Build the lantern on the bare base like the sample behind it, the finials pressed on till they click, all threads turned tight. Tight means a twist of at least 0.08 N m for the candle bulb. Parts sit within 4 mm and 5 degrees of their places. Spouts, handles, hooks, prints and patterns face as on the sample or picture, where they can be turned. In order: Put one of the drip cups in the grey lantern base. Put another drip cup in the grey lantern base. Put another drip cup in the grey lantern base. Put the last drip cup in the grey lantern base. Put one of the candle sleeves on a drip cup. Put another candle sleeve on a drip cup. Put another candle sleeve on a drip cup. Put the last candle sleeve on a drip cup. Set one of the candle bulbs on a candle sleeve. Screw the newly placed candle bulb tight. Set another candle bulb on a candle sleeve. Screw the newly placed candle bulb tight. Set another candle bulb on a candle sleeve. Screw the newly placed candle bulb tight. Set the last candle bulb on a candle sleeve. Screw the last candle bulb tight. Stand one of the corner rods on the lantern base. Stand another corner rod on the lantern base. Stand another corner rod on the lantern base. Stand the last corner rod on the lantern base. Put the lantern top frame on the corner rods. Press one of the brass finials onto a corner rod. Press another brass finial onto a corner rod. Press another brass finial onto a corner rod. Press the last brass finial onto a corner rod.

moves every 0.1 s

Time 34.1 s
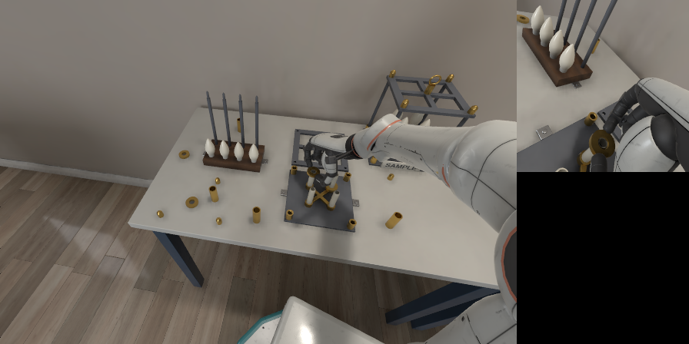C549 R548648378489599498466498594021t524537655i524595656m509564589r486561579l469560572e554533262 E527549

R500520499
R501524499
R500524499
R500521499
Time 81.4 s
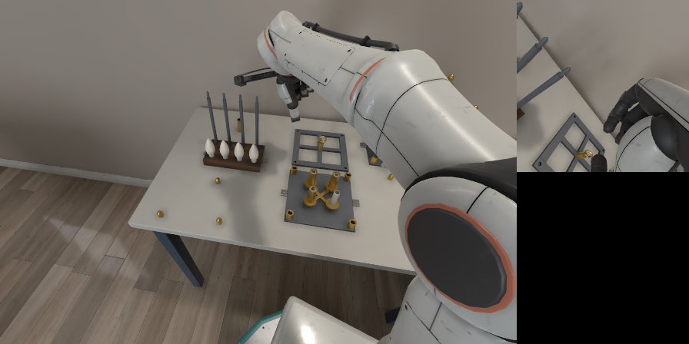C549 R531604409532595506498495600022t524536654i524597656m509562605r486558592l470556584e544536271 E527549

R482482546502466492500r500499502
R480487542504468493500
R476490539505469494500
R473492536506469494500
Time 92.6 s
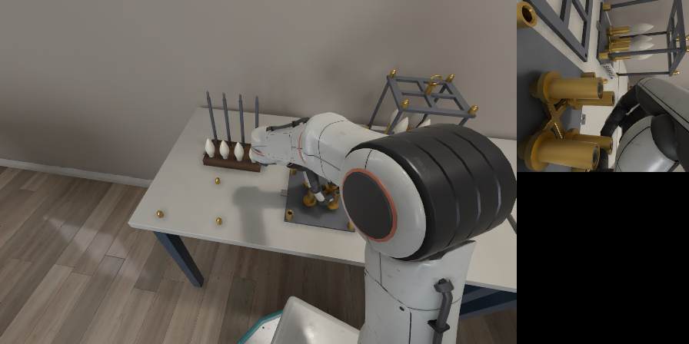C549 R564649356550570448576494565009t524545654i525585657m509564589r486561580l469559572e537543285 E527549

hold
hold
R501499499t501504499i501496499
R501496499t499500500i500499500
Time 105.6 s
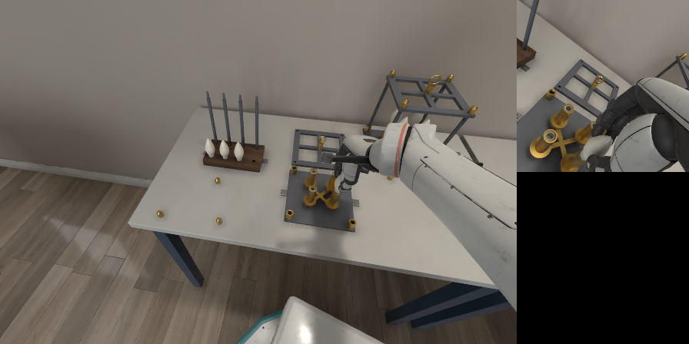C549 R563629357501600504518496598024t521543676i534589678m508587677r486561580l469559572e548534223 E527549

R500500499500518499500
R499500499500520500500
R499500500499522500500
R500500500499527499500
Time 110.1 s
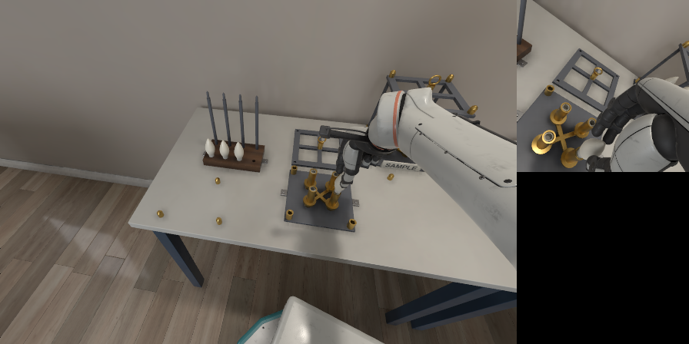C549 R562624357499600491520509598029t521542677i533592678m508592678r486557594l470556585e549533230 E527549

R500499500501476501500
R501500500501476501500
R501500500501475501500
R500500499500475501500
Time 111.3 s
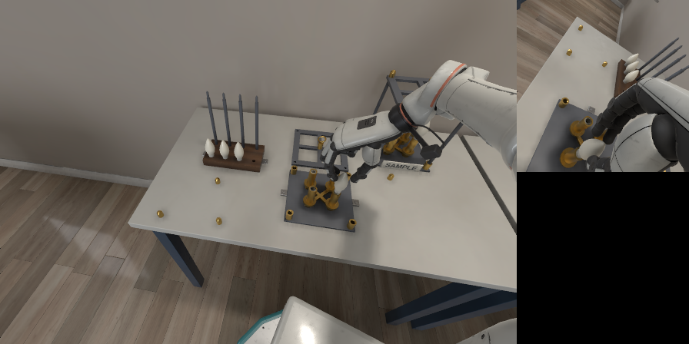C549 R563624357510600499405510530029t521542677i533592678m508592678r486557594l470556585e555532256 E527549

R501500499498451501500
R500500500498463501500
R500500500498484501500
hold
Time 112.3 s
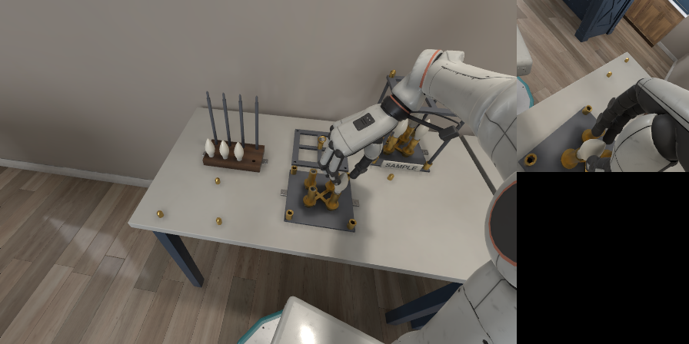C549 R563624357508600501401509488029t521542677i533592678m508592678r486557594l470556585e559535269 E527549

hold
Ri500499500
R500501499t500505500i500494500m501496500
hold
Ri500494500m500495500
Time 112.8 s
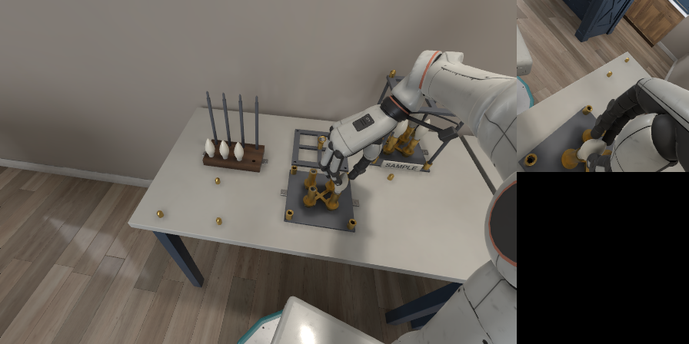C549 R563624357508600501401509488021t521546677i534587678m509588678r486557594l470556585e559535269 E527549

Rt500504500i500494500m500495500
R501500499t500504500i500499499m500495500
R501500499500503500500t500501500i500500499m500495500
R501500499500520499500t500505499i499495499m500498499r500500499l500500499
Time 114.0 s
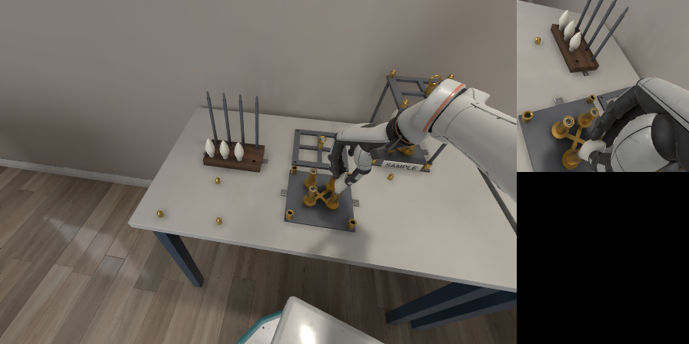C549 R563624357503600491461509592014t520549676i534583678m509586678r486558584l470558576e549531240 E527549

R501500498501529499500r499501496l500501497
R501500498501527499500
R501501498500526499500
R501501498500525499500t503512496i498491497r500502498l500501499
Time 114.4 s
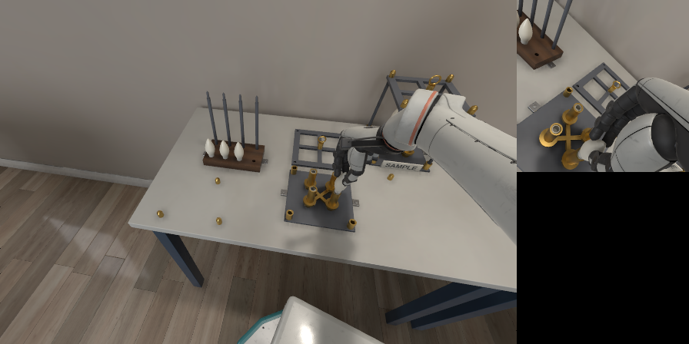C549 R563624357499600492501508600014t520550676i534583678m509586678r486559581l469559573e548532232 E527549

R501501498500525499500
R501501498499524499500
R501501498499525499500
R501501498499526499500
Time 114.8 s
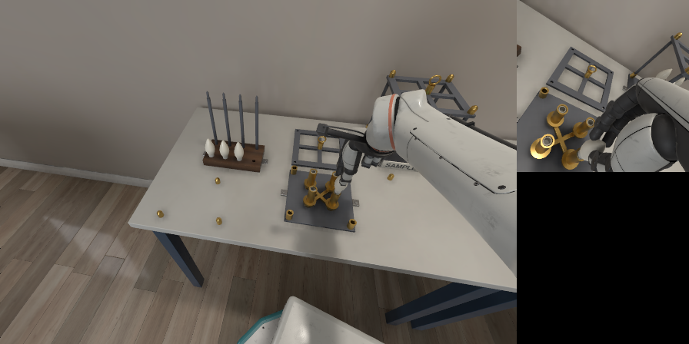C549 R562624357497600493538508592014t521550676i534583678m509586678r486560579l469560572e549533229 E527549

R501501498499528499500
R501501498499531500500
R501501498499535500500
R501501498499537499500
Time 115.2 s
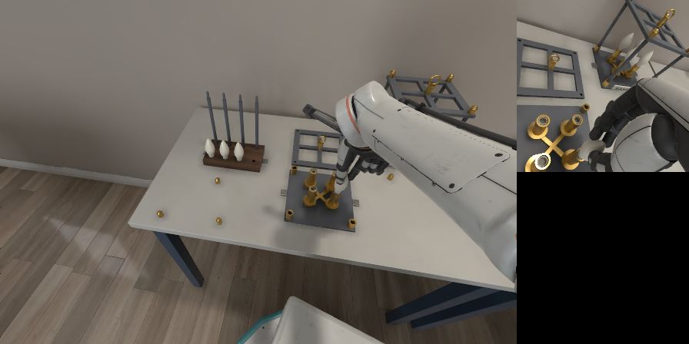C549 R562624357493600496576508564014t521549676i534583678m509585678r486560579l469560572e551532233 E527549

R500501499498542499500
R500501499498547500500
R500501499498550501500
R500501498499553501500
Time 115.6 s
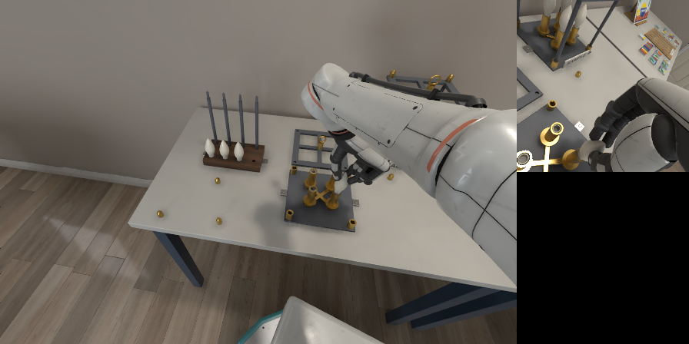C549 R563624357492600501599508508014t521549676i534583678m509585678r486560579l469560572e550532250 E527549

R500501499498554501500
R500501499498554501500
R500501499498554501500
R500501499499555501500t504513497i498491497r500501500
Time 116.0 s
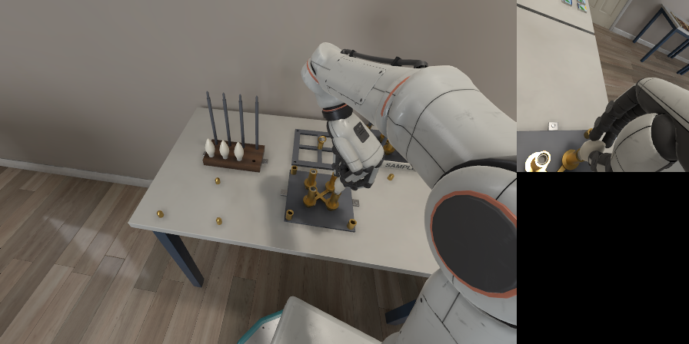C549 R563624357496600507566508425013t521549676i534582678m509585678r486560579l469560572e548535271 E527549

R500501499499555502500
R500501499500555502500
R500501499500556502500
R500501500500555502500
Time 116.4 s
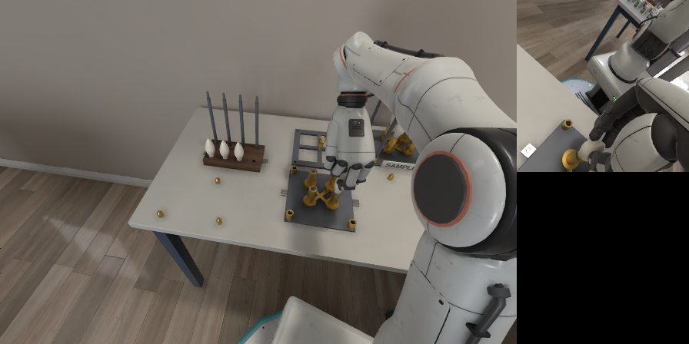C549 R563624357502600509498509400013t521549676i534582678m509584678r486561580l469560572e553540283 E527549

R501501500500552502500
R501501499501548501500
R501501499501531501500
hold
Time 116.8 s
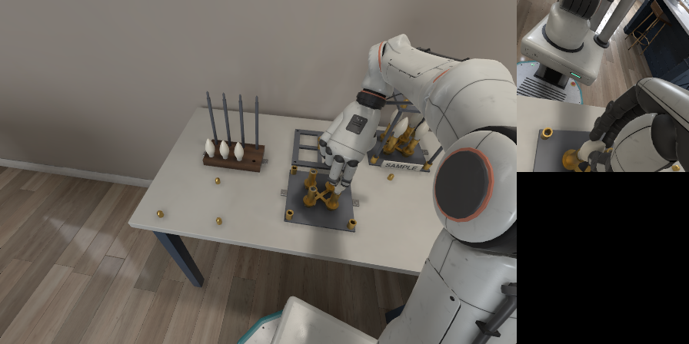C549 R563625357507600506436509424013t521549676i534582678m509584678r486561580l469560572e558540282 E527549

hold
hold
R501500499501500501500t502507498i499495498m500497499
Rt500501500i500499500m500499500
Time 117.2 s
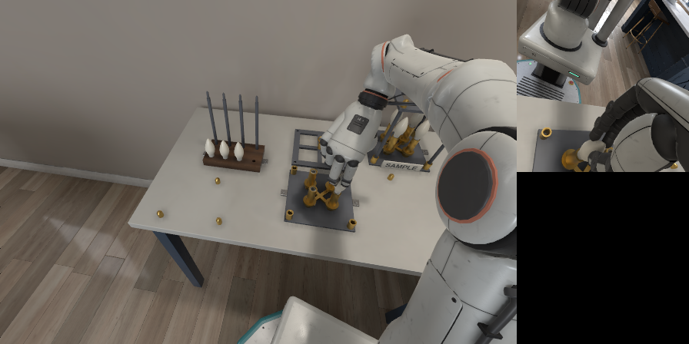C549 R563625357506600506436509424014t521549676i534582678m509585678r486561580l469560572e558540282 E527549

R501499499t500499500i500501500m500501500
R501499499501496500500t500498500i500502500m500502500
R501500499501479500500t500498500i500502500m500503500
R501499499500460500500t500497500i500502500m500503500
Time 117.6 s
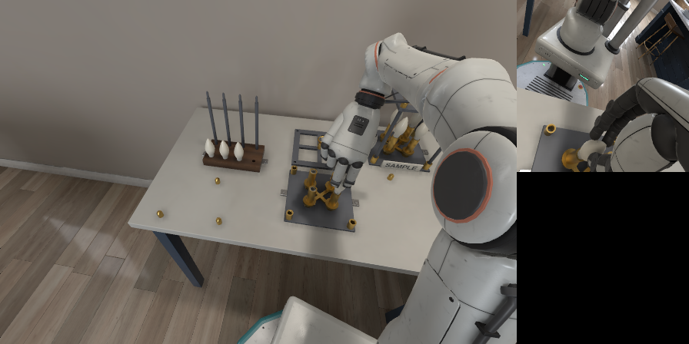C549 R563625357504600508454509412019t521546676i535585678m509587678r486561580l469560572e557540282 E527549

R500499500500450500500t500495500i499506500m500504500r500498503l500499502
R500499500500446499500t501497500r500495505l501497507
R501500499500445499500t501498500r500498509l500498504
R501499499500444499500r500499506l501498507
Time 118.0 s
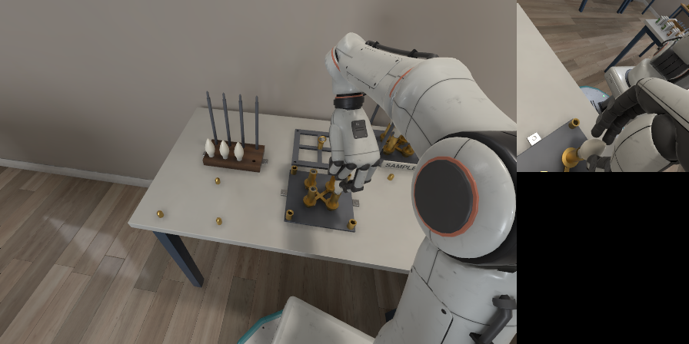C549 R563625357496600509532510406027t521543676i534591678m509590678r486557587l469557578e551539281 E527549

R501499499500445498500r500499505l501499506
R500498499500444498500r500500503
R500498499500444499500r500500503
R501498499500444499500r500500503l501500502
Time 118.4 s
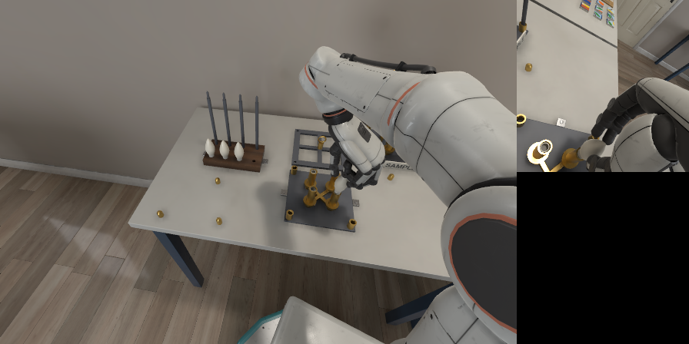C549 R563624357491600503592509461027t521543676i534591678m509590678r486557591l470556584e548534266 E527549

R501499499501446499500r500500503
R500499499501447500500
R500498499501448500500
R500498499501450500500
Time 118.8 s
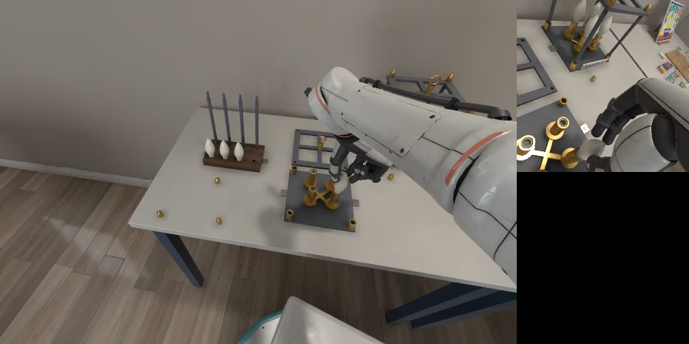C549 R563625357491600496595509529027t521543676i534591678m509590678r486557594l470556585e551531246 E527549

R500499499502454500500
R500499499502459500500
R500498499502463500500
R501498499502468501500
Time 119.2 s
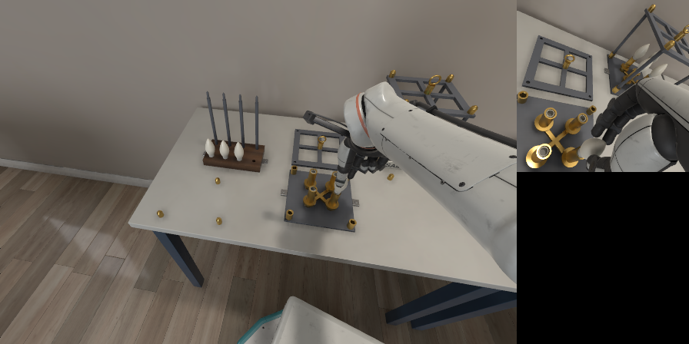C549 R562625357496600491554509584027t521543676i534591678m509590678r486557594l470556585e551532233 E527549

R501499499502471501500
R501498500502473500500
R501498500501474500500
R501499499501475501500
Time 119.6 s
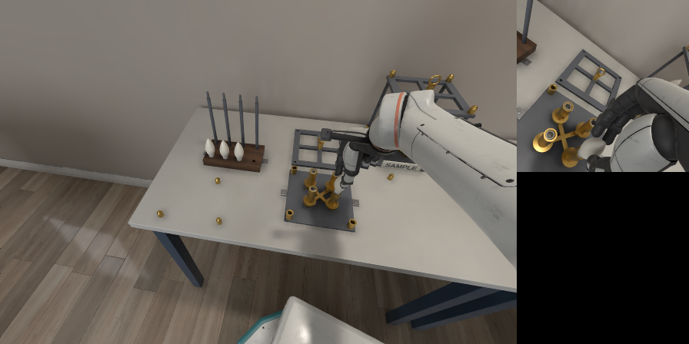C549 R562624357500600491521509597027t521543676i534591678m509590678r486557594l470556585e549533230 E527549

R501499499501475501500
R501499500501475501500
R501499501501475501500
R501499500501474501500
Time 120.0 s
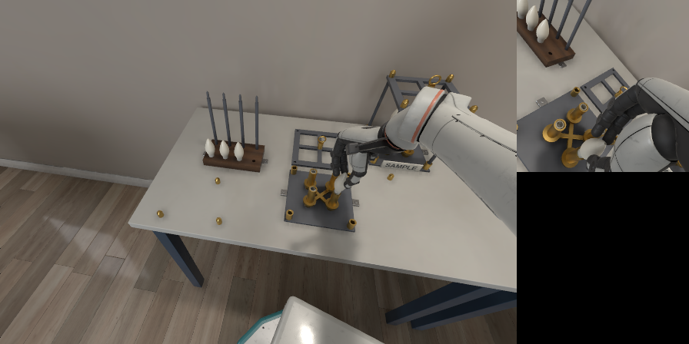C549 R563625357503600492479509597027t521543676i534591678m509590678r486557594l470556585e548532233 E527549

R501499500500472501500
R501500500500471501500
R500500500500468501500
R500499499500464501500
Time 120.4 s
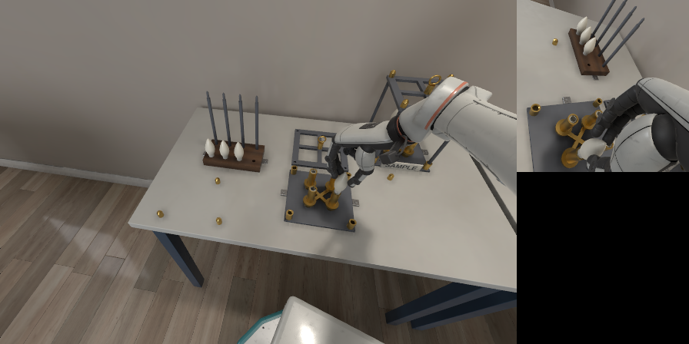C549 R563625357507600493443509581027t521543676i534591678m509590678r486557594l470556585e550531242 E527549

R501499500499461501500
R501500500499458501500
R501500500499456501500
R501500499499453501500
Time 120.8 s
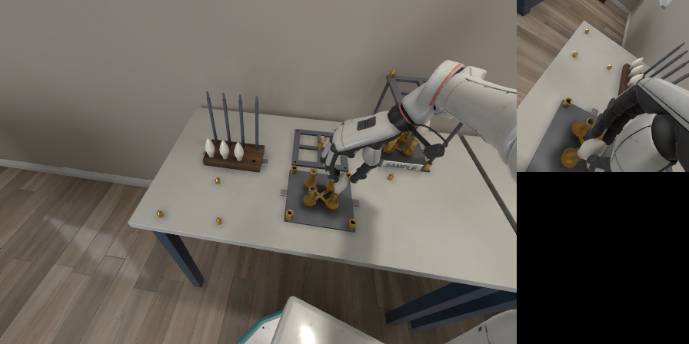C549 R563624357509600499403509524027t521543676i534591678m509590678r486557594l470556585e556533258 E527549

R500500499499453500500
R500500500498469500500
hold
hold
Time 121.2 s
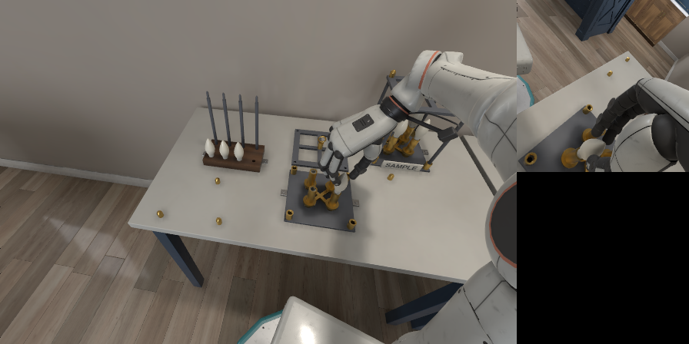C549 R563625357509600502401509488027t521543676i534591678m509590678r486557594l470556585e559535269 E527549

hold
R500500499500500500500t500501500i500497500m500498500
R500501499t500504500i500494500m500495500
Ri500494500m500495500
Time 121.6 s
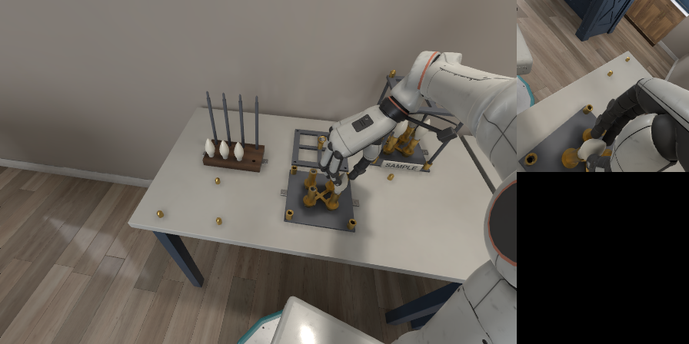C549 R563625357509600501401509488021t521545676i534587678m509587678r486557594l470556585e559535269 E527549

Rt500504500i500494500m500495500
Rt500504501i500499500m500500499
R501499499500503500500t500503500m500501499
R501500499500521500500t500501500i500500499
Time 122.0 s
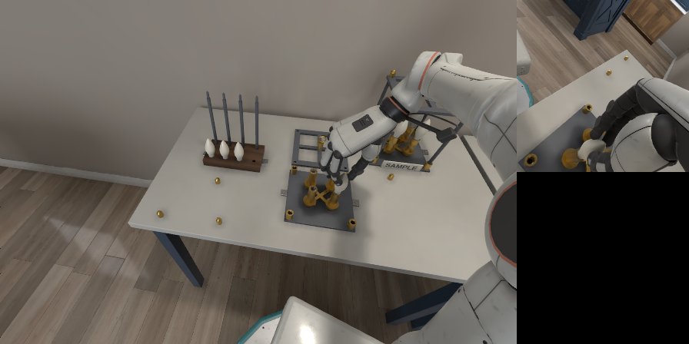C549 R563625357509600501401509489017t521548677i534585679m509587678r486557594l470556585e559535269 E527549

R501500499500539500500t500504498i499494498m500495499r500500499l500500499
R501499498501546500500t501510497i499491498m500492498r500500496l500500496
R501499498501547500500t502515495i498489497m500490497l501500496
R501499498502544500500r500500496l501501496
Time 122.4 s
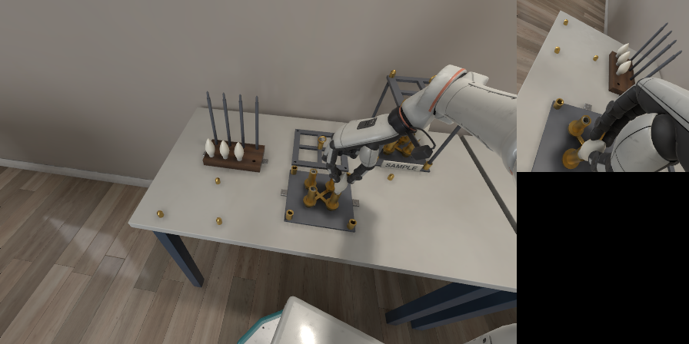C549 R563625357507600494419510557014t521549676i534583678m509586678r486557590l470556581e555532255 E527549

R501499498502541500500r500500496l501501496
R501499498501538499500i498492497r500500496
R501499498501535499500r500501496l500501497
R501499498501532499500r500501496l500501497
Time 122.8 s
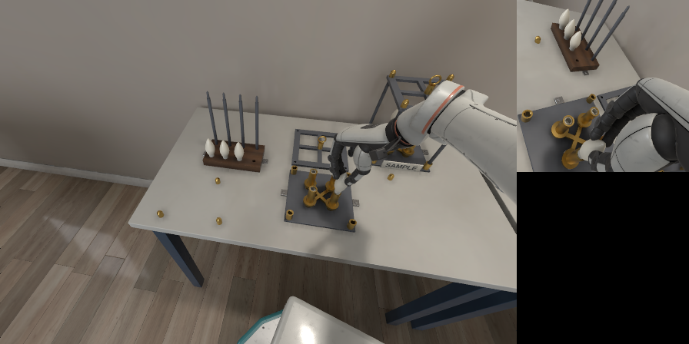C549 R563625357503600492461509592014t521550676i534583678m509586678r487557585l470557577e550531240 E527549

R500499498501529499500
R500500498500527499500t503513496m499490496r499501496l500501497
R500500498500526499500
R500500498500526499500r499502498l500501497
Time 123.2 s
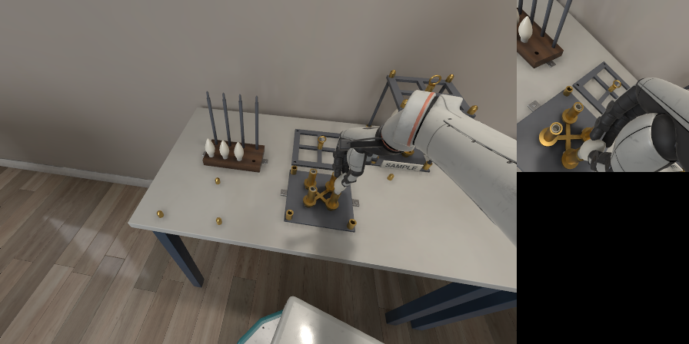C549 R563625357500600491496509600014t522550676i534583678m509586678r486558581l469559574e548532232 E527549

R500499498500525500500
R500499498500524500500i499491497r500502499
R500500498500524499500
R500500498499526499500r500502499
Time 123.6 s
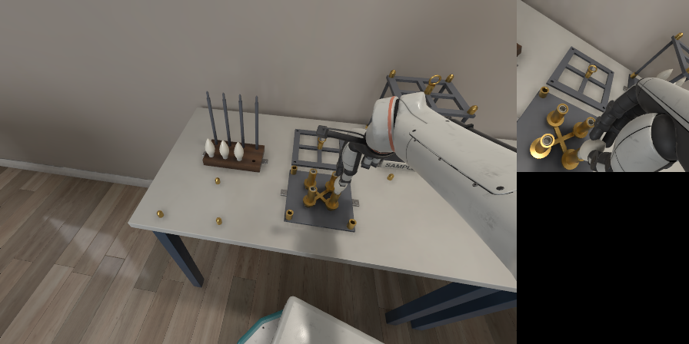C549 R563625357497600493537508593014t522550676i534583678m509586678r486560580l469559572e549533229 E527549

R500500498499528500500
R500500498499531500500
R500500499499534499500
R500500499499538499500
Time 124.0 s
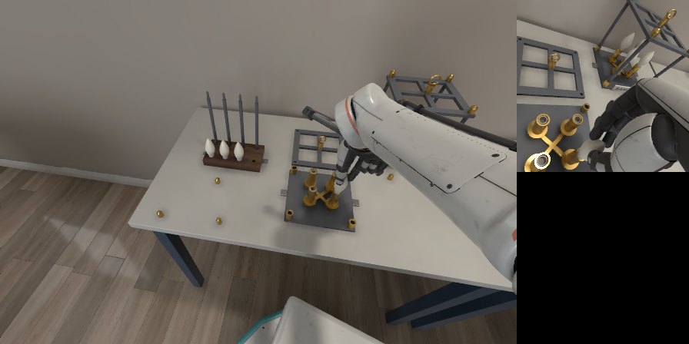C549 R563625357494600495576508565013t522549676i534583678m509585678r486561580l469559572e551532234 E527549

R500500499499543500500
R500500499499548500500
R499500499498550500500
R499500499498552501500
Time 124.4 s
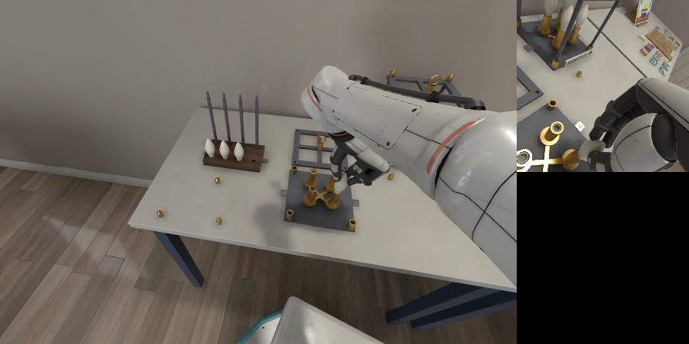C549 R563625357492600501600508499013t522549676i534583678m509585678r486561580l469559572e550532250 E527549

R500500500499555501500
R500500500499556501500
R500500500499555501500
R500500500499555501500
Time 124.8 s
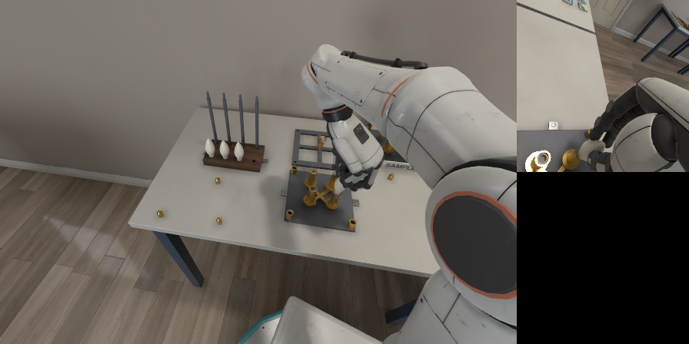C549 R563625357495600508566509426013t522549676i534582678m508585678r486561580l469559572e548535271 E527549

R500500500499555502500
R500500500500556502500
R500500500500556501500
R501500500500555501500
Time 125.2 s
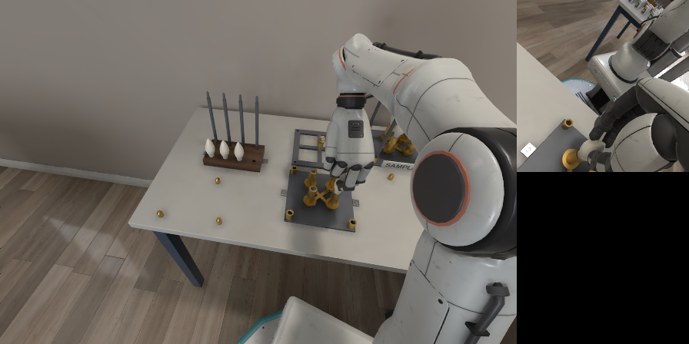C549 R563625357501600509499509400013t522549676i534582678m508585678r486561580l469559572e553540283 E527549

R501500500500553501500
R501500500501549501500
R502500499501532501500
R502499499
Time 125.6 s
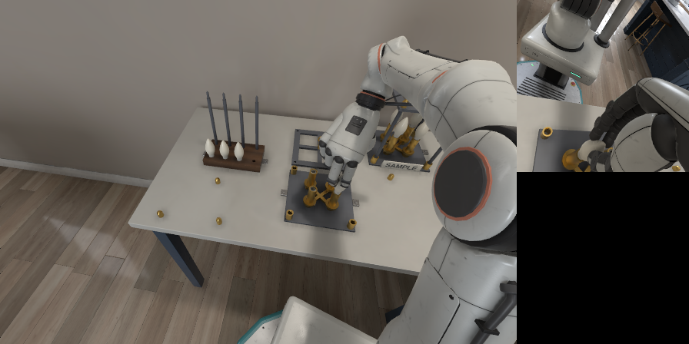C549 R563625357506600506436508423013t522549676i534582678m508585678r486561580l469559572e558540283 E527549

R502499499502502501500
hold
Rt501514496i498492498
Rt501511497i498494498m500493497
Rt500504499i499498499m500497499
Rt500499500i500500499m500501500
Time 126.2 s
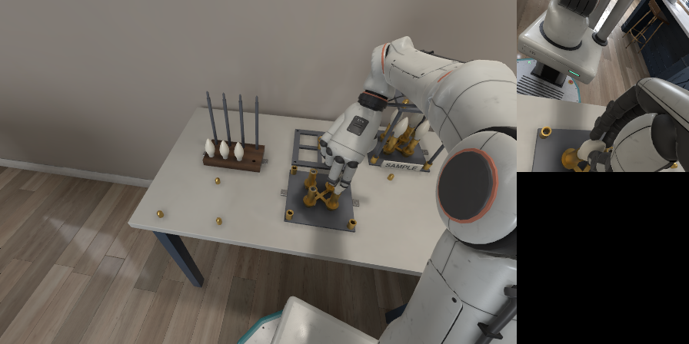C549 R563625357505600507436509424014t522549676i534583678m508585678r486561580l469559572e558540282 E527549

R501498499t500499500i500501500
R501498499500497500500t500498500i500501500m500502500
R501498499500481500500t500497500i500502500m500503500
R501499499500462500500t500495500i500505500m500505500r500499501l500499501
